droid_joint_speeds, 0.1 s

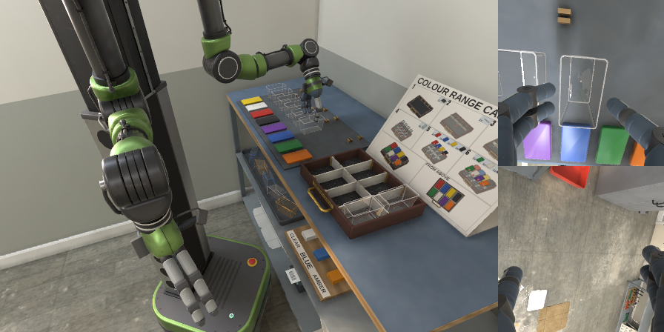R joints 47 -23 126 -2 -109 -13, 294 -426 174, 46 -31 -83, 69 -47 56, 126, tips 0 -75 146, 12 74 147, -12 74 147. L joints 48 -4 94 39 -98 82, 358 431 84, -1 0 -100, 60 -80 0, 56, tips 0 37 146, 12 -36 146, -12 -36 147. Torso joints 816. Base. Camera 513 -628 643, -31 73 -60, 94 33 -9

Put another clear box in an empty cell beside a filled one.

[0.00, 0.00, 0.00, 0.00, 0.00, 0.00, 0.00, 0.000, 0.000, 0.000, 0.000, 0.000, 0.000, 0.000, 0.000, 0.000, 0.00, 0.01, -0.11, -0.01, 0.08, -0.06, 0.55, 0.000, 0.000, 0.000, 0.000, 0.000, 0.000, 0.000, 0.000, 0.000, 0.000, 0.000, 0.000, 0.00]
